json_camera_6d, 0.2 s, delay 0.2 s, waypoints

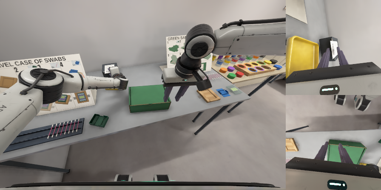R 133 16 446, -1 56 83, -100 5 -5, 45. L -243 -175 714, -50 -43 75, -8 -84 -53, 30. Base. Head 0 48. Camera 494, 0 -67 -74
{"right": {"position": [0.133, 0.016, 0.446], "rotation": [0.073, 0.827, -0.558, -0.997, 0.054, -0.050], "gripper": 0.045}, "left": {"position": [-0.243, -0.175, 0.714], "rotation": [-0.865, 0.322, -0.385, -0.077, -0.843, -0.533], "gripper": 0.030}, "base": [0.000, 0.000, 0.000], "head": [0.000, 0.837]}

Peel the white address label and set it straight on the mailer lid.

{"right": {"position": [0.133, 0.016, 0.446], "rotation": [0.073, 0.827, -0.558, -0.997, 0.054, -0.050], "gripper": 0.045}, "left": {"position": [-0.243, -0.175, 0.713], "rotation": [-0.869, 0.312, -0.383, -0.068, -0.844, -0.532], "gripper": 0.000}, "base": [0.001, 0.000, 0.000], "head": [-0.001, 0.836]}
